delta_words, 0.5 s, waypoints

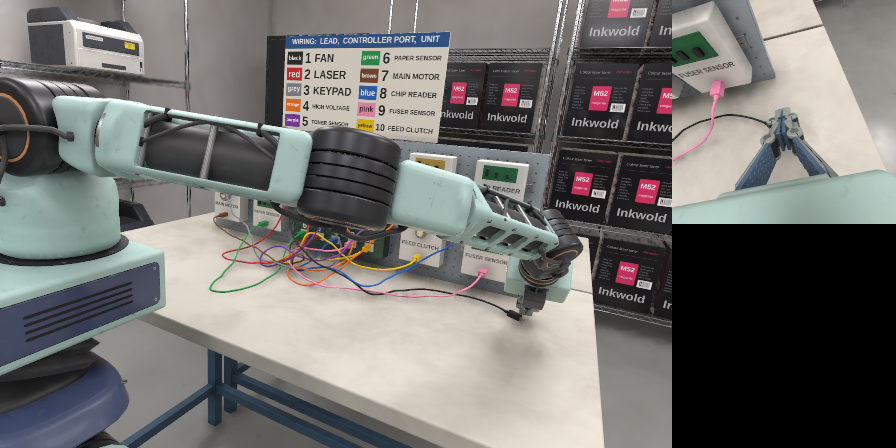R 400 339 780, 30 67 68, 92 -1 -40, 0. Base. Camera 369, 2 24 97, 100 -7 0

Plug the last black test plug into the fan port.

R left 14 up 6 near 31 tipaway 0 B500500500
